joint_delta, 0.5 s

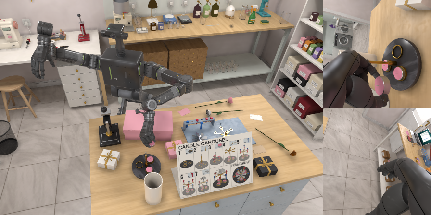R joints 132 38 -71 73 -95 109 -146, 481 -248 454, 0 0 -100, 100 0 0, 96, tips 15 -12 123, 21 106 124, 4 106 125, -13 107 122, -28 104 102. L joints 110 58 -104 98 60 -62 17, 587 359 121, 18 46 -87, -93 36 0, 21, tips 15 -20 124, 15 -68 126, 6 -44 64, -10 -42 58, -22 -41 52. Torso joints 271. Base. Camera 1431 575 1186, -73 -14 -67, -21 98 2

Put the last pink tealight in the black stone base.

R502500501500501501500500 L417349491325483599500485t501492499i501509498m500500500r500500500l501501501 B500500500
